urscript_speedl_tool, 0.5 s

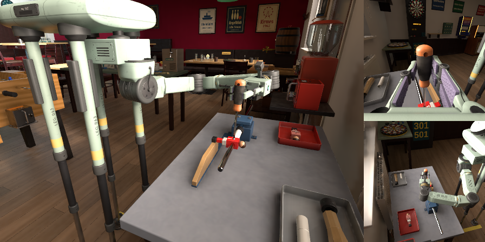R 185 159 641, -68 5 -73, -73 -1 68, 32. Base. Camera 1177, 0 36 93, 100 1 0

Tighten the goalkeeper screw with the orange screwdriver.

speedl(in_tool([0.000, -0.005, 0.001, -0.62, 0.00, 0.01]), a=5)
rq_move(254)
set_base([0.000, 0.000, 0.000])
